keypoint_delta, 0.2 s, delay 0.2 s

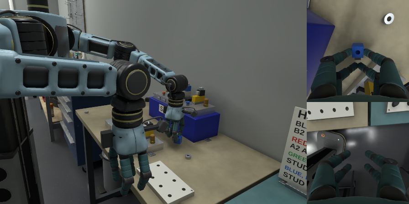R -46 297 382, 0 100 0, 47 0 -88, 32, tips 19 -24 131, 19 24 131, -19 24 131, -19 -24 131. L 95 394 792, 0 100 0, -45 0 -89, 21, tips 19 18 130, 19 -19 131, -19 -6 127, -19 6 127. Base. Camera 1288, 1 30 95, 100 -2 0

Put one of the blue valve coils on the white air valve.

R500500501502499496497499504t500500500i500500500m500500500r500500500 L428429561519499509481500488t500490496i500516494m500505498r500495498 B500500500
